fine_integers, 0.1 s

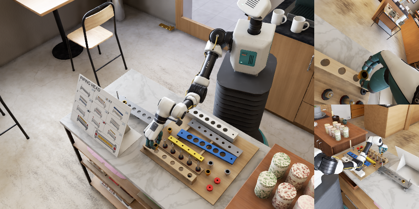R 681 -316 904, 0 0 -100, 92 -39 0, 22, tips 15 27 124, 24 65 125, 6 64 125, -10 41 58, -21 41 53. Base. Camera 1489 112 2160, -62 -31 -73, -39 92 -6
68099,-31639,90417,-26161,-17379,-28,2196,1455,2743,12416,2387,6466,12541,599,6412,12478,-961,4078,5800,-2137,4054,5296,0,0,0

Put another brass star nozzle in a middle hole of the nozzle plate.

66845,-32004,91097,-26299,-17141,-19,744,1579,3942,12139,2270,5711,12341,552,5936,12318,-962,4178,5600,-2137,4154,5097,-9,9,0
